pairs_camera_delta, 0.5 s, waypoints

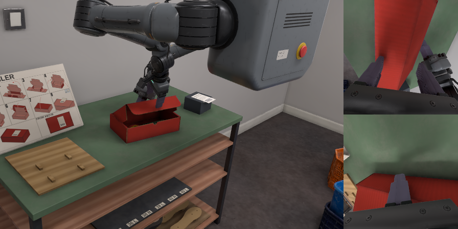R -165 -19 1551, -45 89 9, 68 27 68, 0. L -72 -69 1387, -18 61 77, -48 -74 47, 71. Base. Camera 707, 9 -90 -42

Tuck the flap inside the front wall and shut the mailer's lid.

R: position x=+1 y=+1 z=+0 rotation rx=+0.0 ry=+0.0 rz=-0.1 grip=+2 | L: position x=-16 y=+32 z=+35 rotation rx=+3.8 ry=-0.6 rz=+2.4 grip=-7 | base forward=+0 left=+0 turn_left=+0.0
